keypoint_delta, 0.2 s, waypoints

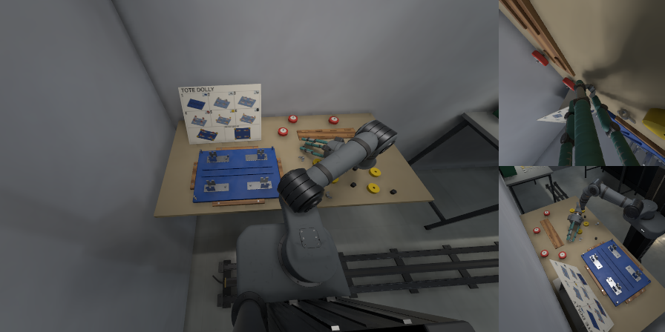R 310 698 626, -64 41 66, 28 91 -29, 43. Base. Camera 733, 0 83 56, 100 0 0

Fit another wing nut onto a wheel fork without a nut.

R502503497502505499500497501 B500500500
